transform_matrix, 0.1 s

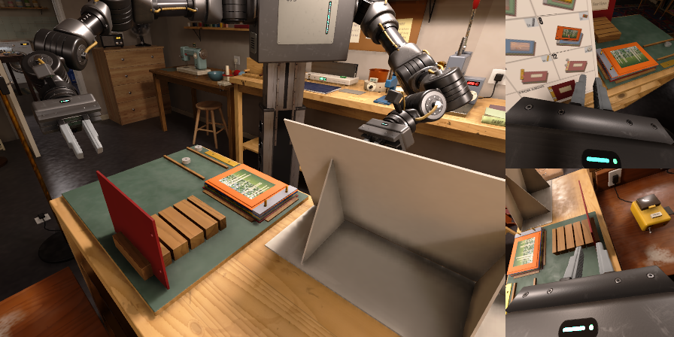R 611 -622 186, 68 45 -58, 54 -84 -1, 25. L 665 -68 135, 20 -85 -48, -98 -14 -15, 15. Base. Camera 1156 -391 413, -86 17 -48, 19 98 0
right matrix: 0.491 0.543 0.681 0.611 0.311 -0.840 0.445 -0.622 0.814 -0.006 -0.581 0.186; gripper: 0.025
left matrix: -0.059 -0.979 0.197 0.665 -0.499 -0.142 -0.855 -0.068 0.865 -0.148 -0.480 0.135; gripper: 0.015
base: 0.000 0.000 0.000

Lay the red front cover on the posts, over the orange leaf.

right matrix: 0.469 0.578 0.668 0.620 0.332 -0.816 0.473 -0.627 0.818 0.000 -0.575 0.182
left matrix: -0.058 -0.979 0.196 0.665 -0.498 -0.142 -0.855 -0.068 0.865 -0.147 -0.480 0.135
